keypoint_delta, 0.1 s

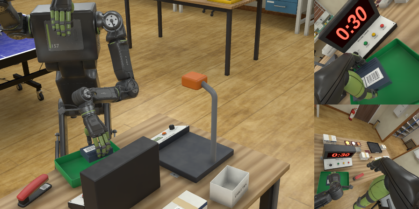R -346 438 1544, 0 100 0, 4 0 -100, 96, tips 15 -12 123, 21 106 124, 4 106 125, -13 107 122, -28 104 102. L -288 920 1460, 0 100 -1, -56 0 83, 73, tips 15 -4 125, 21 -93 126, 4 -93 125, -13 -93 121, -28 -91 109. Camera 1748, -2 45 90, 100 4 0

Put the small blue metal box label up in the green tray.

R501500500 L498532500506500487489501511t501455491i500526499m499515499r501508500l500500500
